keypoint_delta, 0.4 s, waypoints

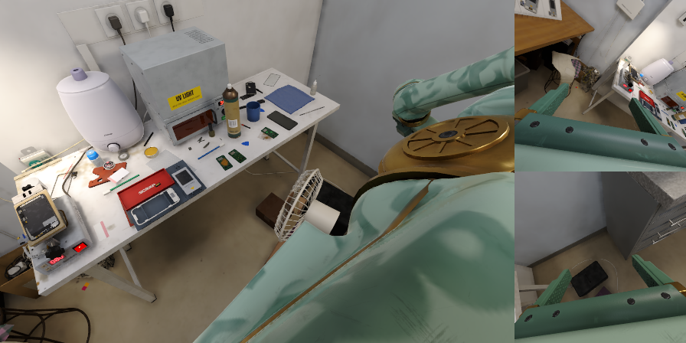R 490 460 514, 59 76 26, 42 -1 -91, 110. L -450 409 -277, -62 41 67, 57 -36 74, 110. Base. Head -46 51. Camera 655, 0 78 62, 100 0 0

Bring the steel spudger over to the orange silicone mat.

R501500500498500500499501501 L501500500 B566492508 E500500
